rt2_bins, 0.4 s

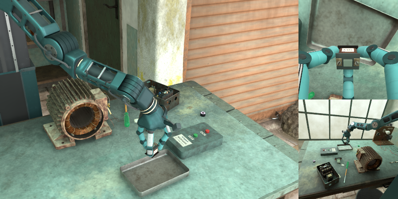R 525 351 950, 1 0 -100, -11 -99 0, 31, tips 0 -27 152, 22 13 152, -16 9 152. Camera 1283 -87 1626, -76 43 -49, 48 88 2

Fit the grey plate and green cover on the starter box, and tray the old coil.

0 134 129 124 128 128 115 228 128 128 128 128 128 128 128 128 128
